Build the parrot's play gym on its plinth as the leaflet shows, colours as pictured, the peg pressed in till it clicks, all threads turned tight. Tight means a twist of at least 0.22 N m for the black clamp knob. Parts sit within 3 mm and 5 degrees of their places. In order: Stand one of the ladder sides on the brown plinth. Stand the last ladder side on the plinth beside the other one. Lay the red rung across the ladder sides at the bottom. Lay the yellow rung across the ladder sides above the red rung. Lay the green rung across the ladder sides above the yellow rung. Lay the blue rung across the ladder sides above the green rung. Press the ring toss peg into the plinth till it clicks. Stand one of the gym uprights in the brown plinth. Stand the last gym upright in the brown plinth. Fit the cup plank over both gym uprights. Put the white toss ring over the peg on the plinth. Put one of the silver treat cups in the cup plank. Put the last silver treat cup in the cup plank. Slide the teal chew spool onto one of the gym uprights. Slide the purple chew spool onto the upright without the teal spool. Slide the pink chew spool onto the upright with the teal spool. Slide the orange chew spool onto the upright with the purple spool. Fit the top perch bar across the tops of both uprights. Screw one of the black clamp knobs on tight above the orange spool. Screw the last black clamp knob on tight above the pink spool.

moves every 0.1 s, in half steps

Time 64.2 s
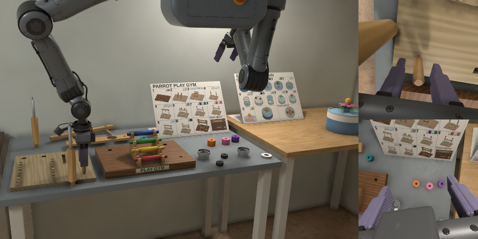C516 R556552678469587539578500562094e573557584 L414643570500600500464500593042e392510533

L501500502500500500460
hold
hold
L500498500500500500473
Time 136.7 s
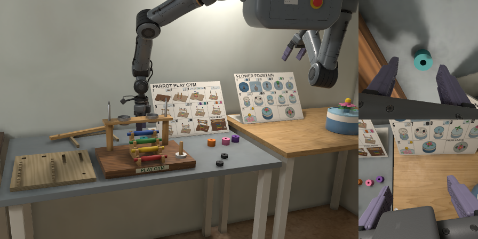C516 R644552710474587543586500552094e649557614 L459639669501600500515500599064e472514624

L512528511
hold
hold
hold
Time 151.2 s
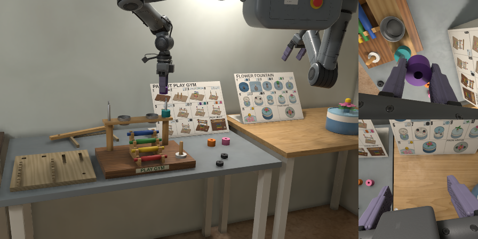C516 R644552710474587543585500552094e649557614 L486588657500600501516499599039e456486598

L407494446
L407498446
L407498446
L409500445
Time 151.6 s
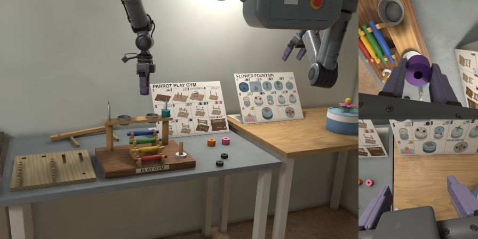C516 R644552709474587543586500552094e649557614 L465587645500600500516499599039e455477584

L408500443
L408500443498498501500
L407500446
L407500446500500500500
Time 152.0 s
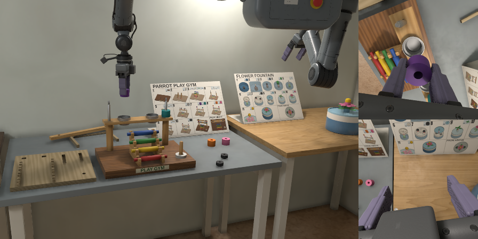C516 R644552710474587543586500552094e649557614 L442587632500600500515500599039e456471576

L413500447
L433506460
L459512474
L481508489
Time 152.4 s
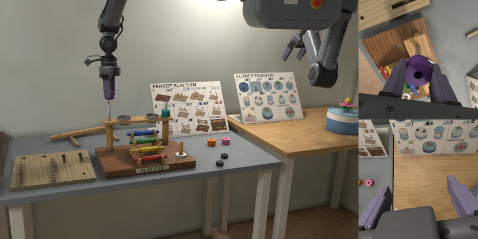C516 R644552710474587543586500552094e649557614 L429588624500600500515500599039e457470575

hold
hold
hold
hold
L501510502
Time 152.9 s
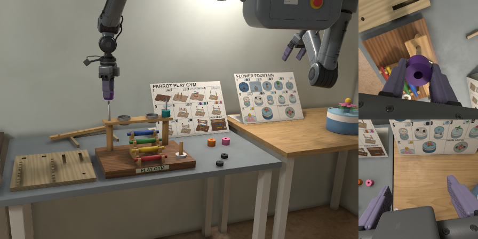C516 R644552709474587543586500552094e649557614 L429588624500600500515500599039e456470575

L501522502
L501526502
L498526501
L497524499
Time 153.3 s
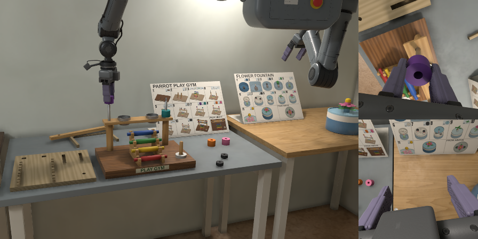C516 R644552709474587543586500552094e649557614 L429594624500600500515500599039e456473577

L502522499
hold
hold
L498500501
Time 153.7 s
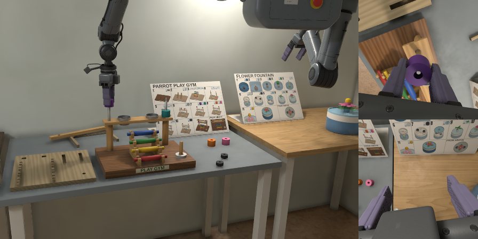C516 R644552709474587543586500552094e649557614 L429597624500600500515500599039e456474578

hold
L500502500
L500516500
L500534500
L503552501
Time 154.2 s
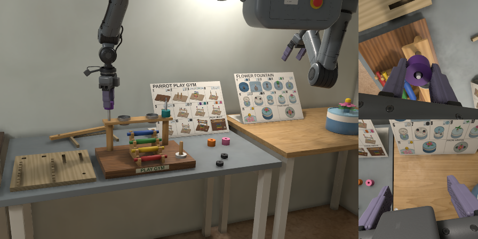C516 R644552709474587543586500552094e649557614 L429600624500600500515500599039e455476580

L500562500
L500556500
L500540500
L499520498
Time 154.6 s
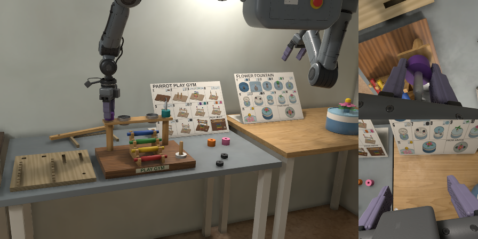C516 R644552710474587543586500552094e649557614 L429611624500600500515500599039e455484585

hold
hold
L500504500500500500513
hold
hold
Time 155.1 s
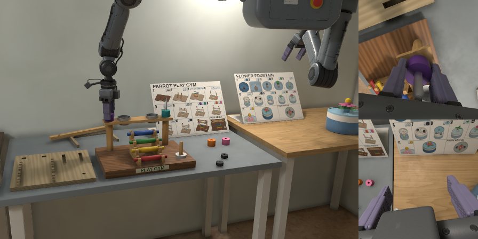C516 R644552710474587543586500552094e649557614 L429613624500600500515500599040e455484586

hold
L502502499
hold
L499496498
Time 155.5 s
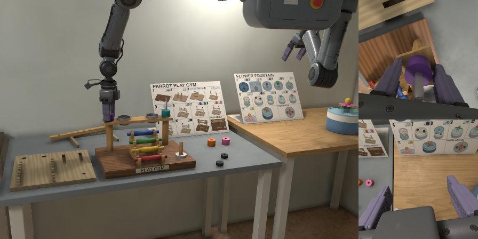C516 R644552709474587543586500552094e649557614 L429613624500600500515500599052e455484586

L500480500
L504464502500500500512
L527456511
L557458525
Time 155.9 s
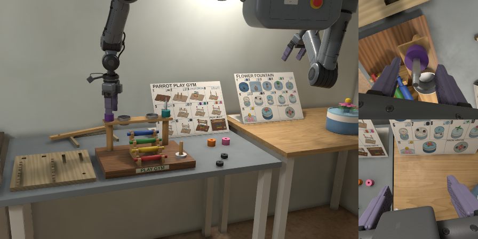C516 R644552709474587543586500552094e649557614 L433605626500600500515500599063e455480583

L580470534
L591480536
L594484539
L594486539
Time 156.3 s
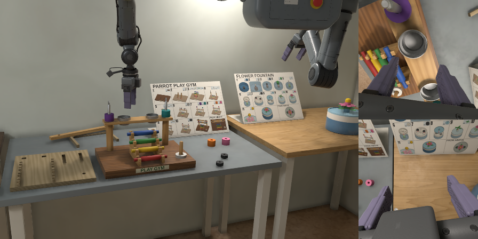C516 R644552709474587543586500552094e649557614 L453600634500600500515500599064e455477581

L594486539
L594486539
L596486540
L594486539e498524542
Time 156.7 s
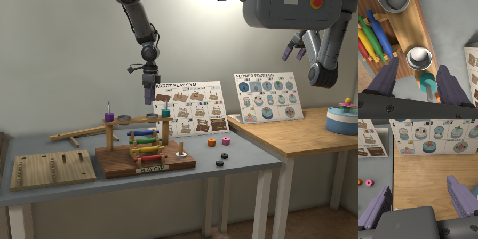C516 R644552709474587543586500552094e649557614 L474597642500600500515500599064e455481586

L594484539
L597484542
L599500538
L594516539
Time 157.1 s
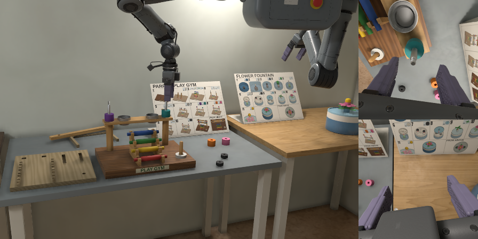C516 R644552710474587543586500552094e650557614 L495596651500600500515500599064e456488598

L589532535
L584546534
L581556533
L580560531
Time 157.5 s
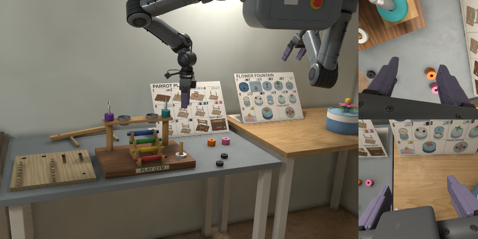C516 R644552710474587543586500552094e650557614 L514607658500600500515500599064e462501614

L580558531
L577558531
L577558534
L578558532e563550557
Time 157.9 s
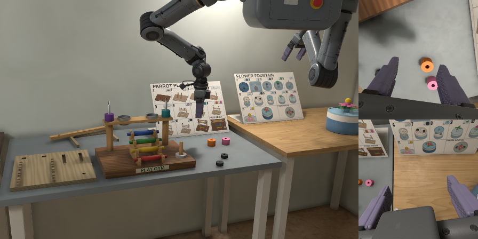C516 R644552709474587543586500552094e650557614 L531620665500600500515500599064e474515628

L580558531e568546553
L578558532
L577558531
L577558531
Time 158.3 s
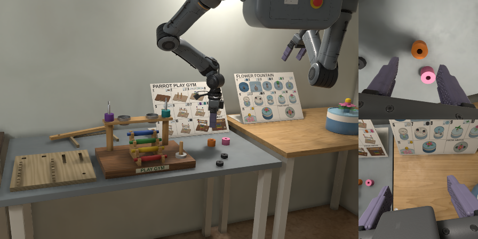C516 R644552709474587543586500552094e649557614 L546631672500600500515500599064e490525638

L577558531
L575556530
L559542524
L539528515
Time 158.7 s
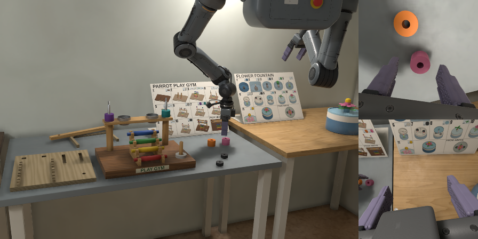C516 R644552710474587543586500552094e649557614 L563644678500600500515500599064e508533644

L517514508500498500500
hold
hold
hold
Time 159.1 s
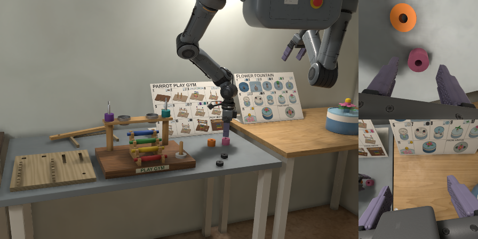C516 R644552709474587543586500552094e649557614 L564645679500600500514500599064e511534645

L500520500
L503540501
L504548499503502501500
L503544501
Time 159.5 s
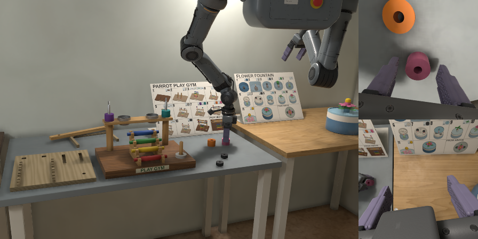C516 R644552710474587543586500552094e649557614 L565652679500600500515500599064e516536644

L500526500
hold
hold
L499500498500500500460
L499500498500500500460
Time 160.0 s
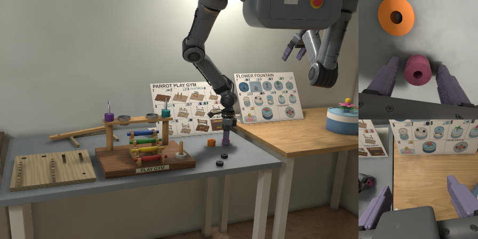C516 R644552709474587543586500552094e649557614 L565655679500600501515499599064e518537644

L500500500500500500460
hold
L500500500500500500460
L500500500500500500460
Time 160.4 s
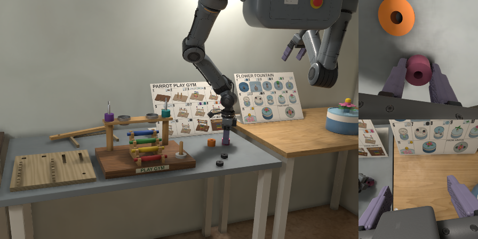C516 R644552710474587543586500552094e649557614 L565655679500600501515499599038e518537644

L500500500500500500490
L500500500500500500490
L500500500500500500490
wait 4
L497482499
L491462497
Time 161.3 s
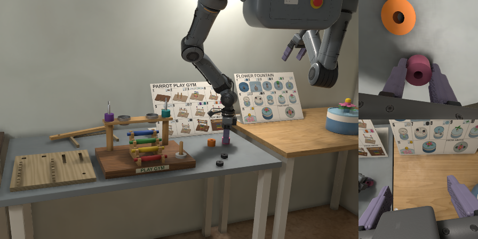C516 R644552709474587543586500552094e649557614 L565652679500600501515499599038e516537644

L469444489e438474500
L448432479
L435426473
L434426472
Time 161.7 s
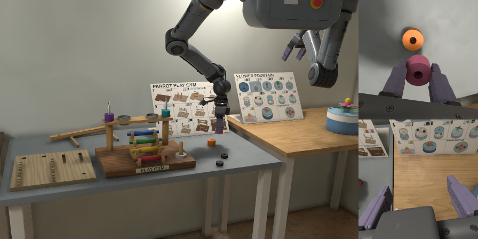C516 R644552710474587543586500552094e649557614 L555639675500600501515499599038e499530642

L434426472
L435426473
L434426472
L434426472
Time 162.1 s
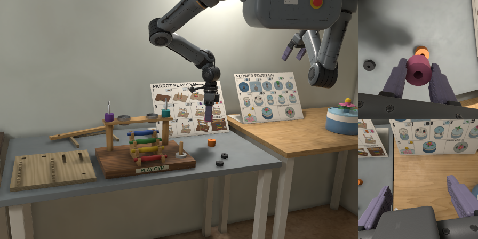C516 R644552710474587543586500552094e649557614 L539620668500600502515499599038e482520634

L432426473
L432426473
L432426473e445438459
L433426470497500499500
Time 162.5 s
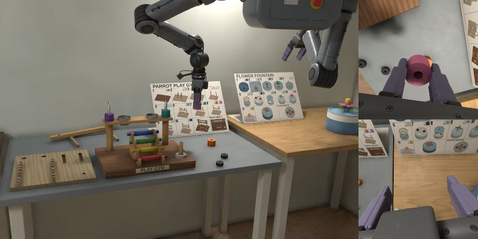C516 R644552709474587543586500552094e649557614 L524604662500600501515499599038e469508625

L431428471
L428434470
L423440469
L418450465
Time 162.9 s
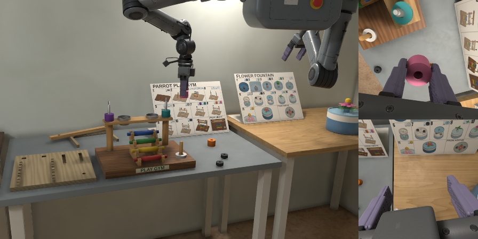C516 R644552710474587543586500552094e649557614 L507590655500600501515499599038e459495610

L411466462
L414486463
L434502472
L459510484
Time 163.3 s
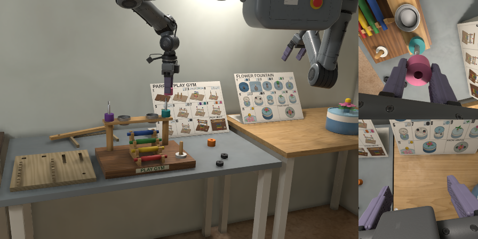C516 R644552709474587543586500552094e649557614 L491587648500600500515500599038e455484594

L481510493
L493504497
hold
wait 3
L501500502
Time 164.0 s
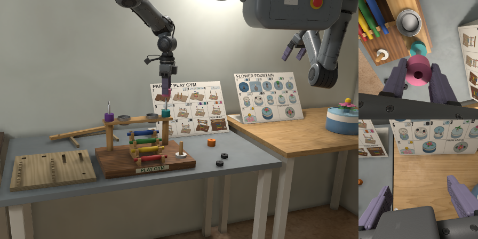C516 R644552709474587543586500552094e649557614 L489588648500600500515500599038e455484592

L503500501
hold
hold
hold
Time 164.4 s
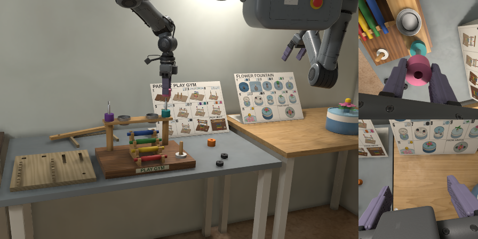C516 R644552709474587543586500552094e649557614 L489588648500600500515500599038e455484593

L500510500499500503500
L500522500
L500528500
L500526500
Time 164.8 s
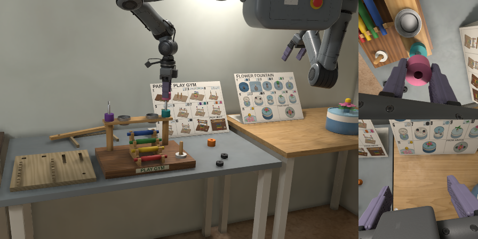C516 R644552709474587543586500552094e650557614 L489593648499600500515500599038e455486594

L500526500
L500522500
L500514500
L500504500
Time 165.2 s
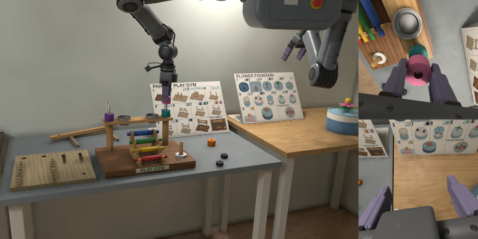C516 R644552709474587543586500552094e650557614 L489597648499600500515500599038e456488596

L500500500
hold
L500502500
L500516500
L500532500
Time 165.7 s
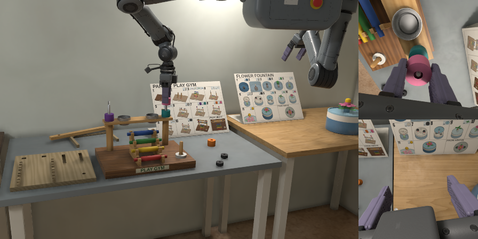C516 R644552710474587543586500552094e649557614 L489599648499600500515500599038e456488596

L500540500
L500538500
L500522500
L500506500
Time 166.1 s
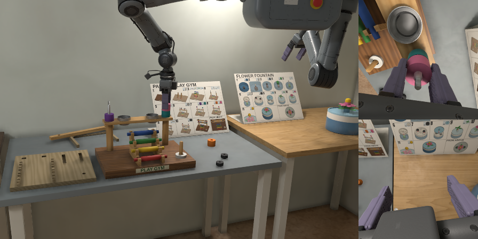C516 R644552710474587543586500552094e650557614 L489605648499600500515500599038e457492598

hold
hold
L502504499500500500514
hold
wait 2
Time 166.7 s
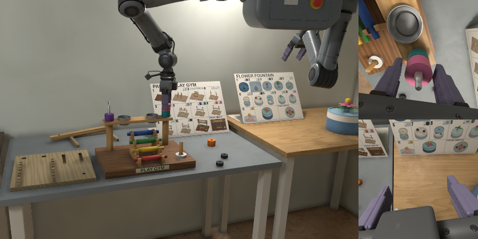C516 R644552709474587543586500552094e649557614 L490606648499600500515500599052e457492598

hold
hold
L500490500
L500472500
L513472498500500500512
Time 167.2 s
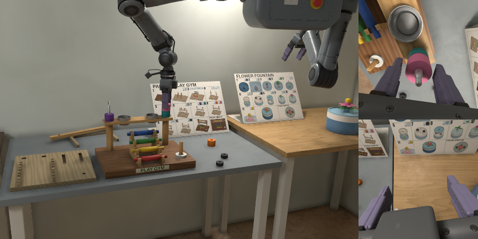C516 R644552710474587543586500552094e650557614 L490603648499600500515500599052e456491597

L541490493
L565516493e508522531
L577540497
L579554511
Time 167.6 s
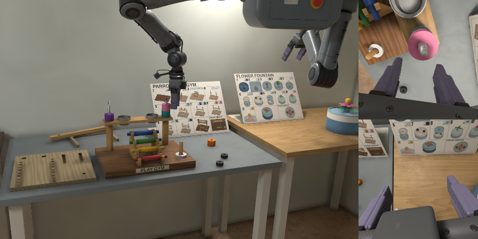C516 R644552709474587543586500552094e649557614 L500604647499600500515500599053e458495603

L577562519
L572562530
L570560538
L568560542
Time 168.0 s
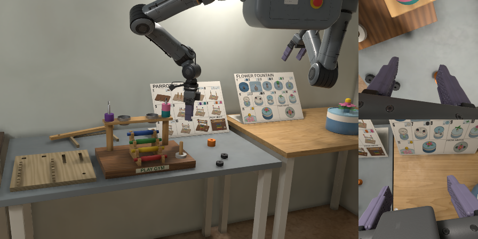C516 R644552709474587543586500552094e649557614 L516618652499600500515500599064e467510616

L567560545e554554560
L566560546501498497500e559550557
L565558548
L564558547
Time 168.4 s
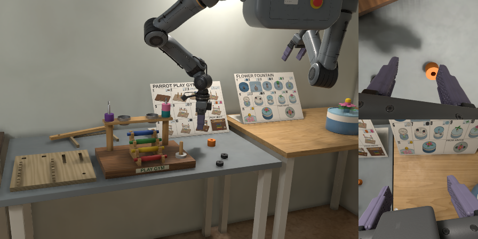C516 R644552710474587543586500552094e649557614 L533633663500600500514500599064e480522629

L566558546
L556550538
L540536529
L520520516
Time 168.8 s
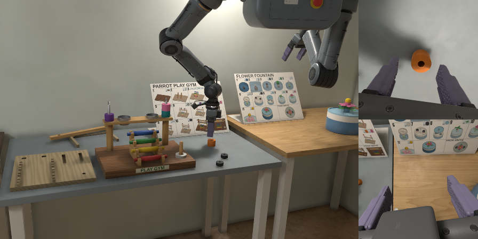C516 R644552710474587543586500552094e649557614 L545644671500600500514500599064e494530636

L509508506
hold
hold
hold
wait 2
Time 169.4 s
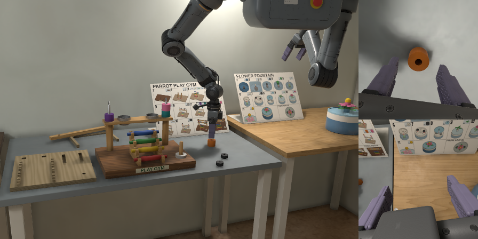C516 R644552709474587543586500552094e649557614 L546645672500600500514500599064e496531637

L497500499
hold
hold
hold
L500520500500502500500
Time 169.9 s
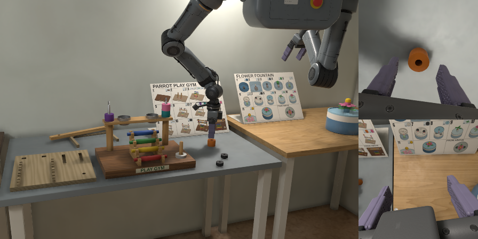C516 R644552710474587543586500552094e649557614 L546645672500600500514500599064e495531637

L503540501
L504548499
L503542501501500502500
L500526500
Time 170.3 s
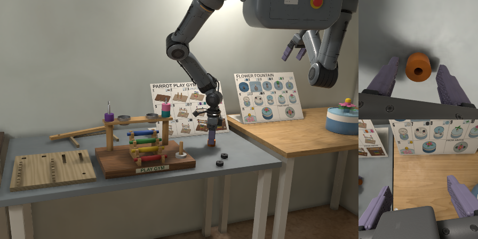C516 R644552710474587543586500552094e649557614 L546654672500600500515500599064e501535637

hold
L498500501
L498500501500500500460
L500500500500500500460
